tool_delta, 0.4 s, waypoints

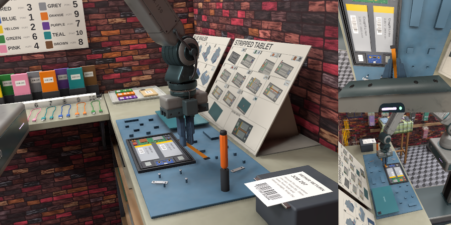R 21 305 792, 0 100 0, 92 0 39, 9. Base. Camera 359, -2 28 96, 100 8 0

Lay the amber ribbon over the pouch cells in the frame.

R581464501501500511498 B500500500
